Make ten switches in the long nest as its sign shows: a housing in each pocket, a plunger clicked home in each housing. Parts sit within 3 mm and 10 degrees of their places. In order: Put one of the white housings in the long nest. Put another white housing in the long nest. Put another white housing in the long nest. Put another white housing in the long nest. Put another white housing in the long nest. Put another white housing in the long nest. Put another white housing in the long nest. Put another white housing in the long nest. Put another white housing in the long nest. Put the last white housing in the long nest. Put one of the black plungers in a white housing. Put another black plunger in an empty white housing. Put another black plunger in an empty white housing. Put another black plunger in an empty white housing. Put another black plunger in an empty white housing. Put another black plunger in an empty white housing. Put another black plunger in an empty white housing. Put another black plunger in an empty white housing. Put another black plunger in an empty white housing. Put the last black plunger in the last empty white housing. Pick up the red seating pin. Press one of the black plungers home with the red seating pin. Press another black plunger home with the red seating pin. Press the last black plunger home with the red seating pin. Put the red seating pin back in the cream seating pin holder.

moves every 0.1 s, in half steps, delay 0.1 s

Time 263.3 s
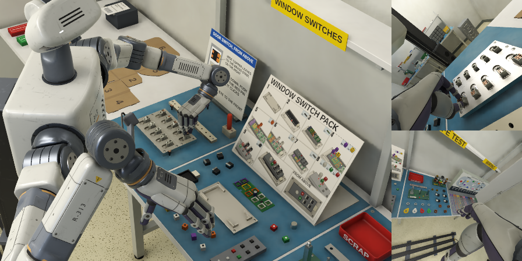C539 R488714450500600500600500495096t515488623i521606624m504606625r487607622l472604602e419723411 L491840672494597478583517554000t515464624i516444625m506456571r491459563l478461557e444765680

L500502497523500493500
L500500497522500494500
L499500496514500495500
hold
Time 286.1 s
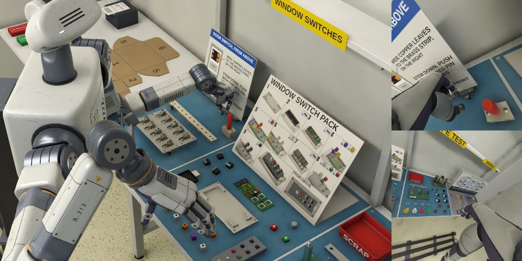C539 R488715450500600500600500495096t515488623i521606624m504606625r487607622l472604602e419723411 L526838700504600503437505423008t515470624i516437626m506456574r490460566l478461559e433800646

L503502500502496499500
hold
hold
hold
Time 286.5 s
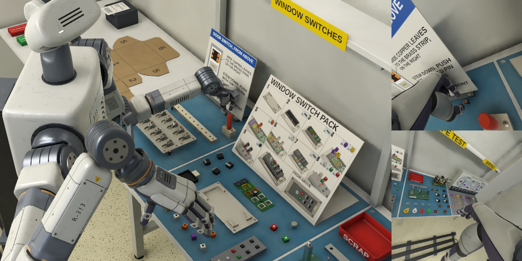C539 R487714450500600500600500495096t515488623i521606624m504606625r487607622l472604602e419723411 L528839701504600505441506419008t515470624i516437626m506456574r490460566l478461559e436801644

hold
L505510496t500499500i500501500
L508520493
L508524493
L505522496
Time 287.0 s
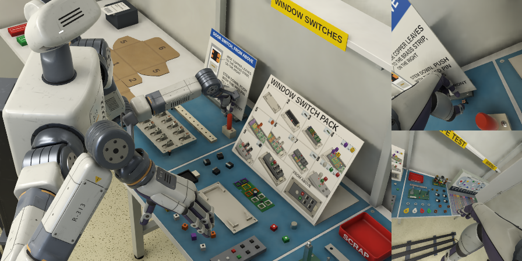C539 R487714450500600500600500495096t515488623i521606624m504606625r487607622l472604602e419723411 L529841700504600505441506419008t515469624i516438626m506456574r490460566l478461559e437801644

L502516499
L500510500
hold
L500502500
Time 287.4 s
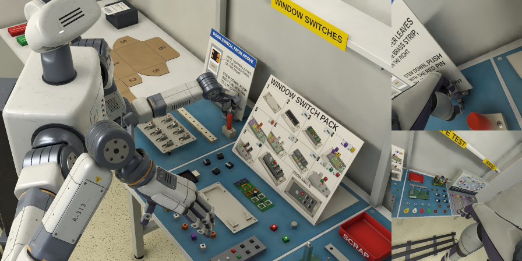C539 R488715450500600500600500495096t515488623i521606624m504606625r487607622l472604602e419723411 L529844700504600505441506419007t515469624i516438626m506456574r490460566l478461559e437801643

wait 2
Lt500495500i500506500
hold
Lt500495500i501506500
Lt500495500i501507500
